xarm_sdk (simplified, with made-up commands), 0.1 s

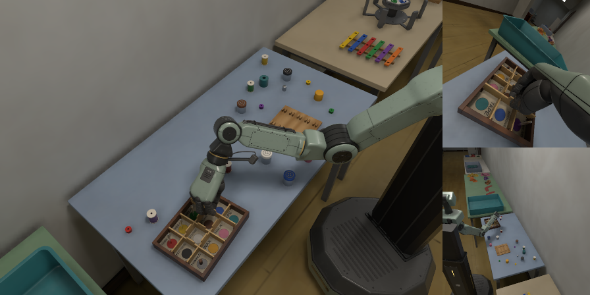R 741 -169 68, 3 4 -100, 85 52 5, 0, tips 19 46 148, 30 64 150, 8 64 149, -13 52 67. Base. Camera 916 355 1025, -25 -59 -77, -90 43 -4
arm.set_servo_cartesian([740.7, -168.6, 67.7, 177.3, -0.9, 121.3])
arm.set_gripper_position(0)
arm.move_thumb(18.9, 46.4, 148.2)
arm.move_index(30.2, 64.2, 149.7)
arm.move_middle(8.4, 64.0, 149.5)
arm.move_ring(-13.3, 52.1, 67.5)
base.move(0.0, 0.0, 0.0)

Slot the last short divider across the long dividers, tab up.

arm.set_servo_cartesian([740.2, -167.9, 64.6, 177.2, -0.8, 121.3])
arm.move_thumb(20.2, 63.7, 142.0)
arm.move_index(29.1, 55.8, 146.5)
arm.move_middle(7.3, 54.3, 144.6)
arm.move_ring(-13.3, 52.2, 67.5)
